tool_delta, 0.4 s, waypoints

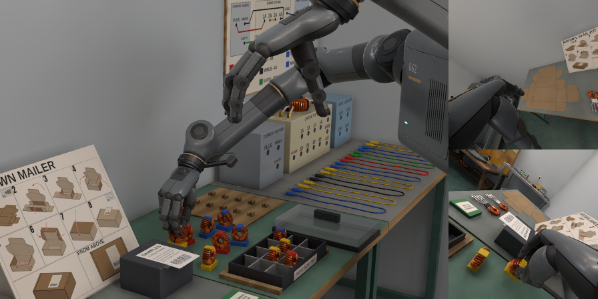R -97 600 1498, -6 100 -8, -51 -10 -86, 15, tips 17 32 123, 25 64 124, 6 64 124, -13 40 60. L 72 184 871, 0 100 0, 99 0 14, 96, tips 17 13 122, 29 -106 123, 6 -107 125, -18 -107 121. Base. Camera 687, 0 27 96, 100 -1 0

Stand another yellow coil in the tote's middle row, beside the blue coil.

R547462459500503461485t503524491i499488496m500488495r500501498 L500501500500500500500 B500500500
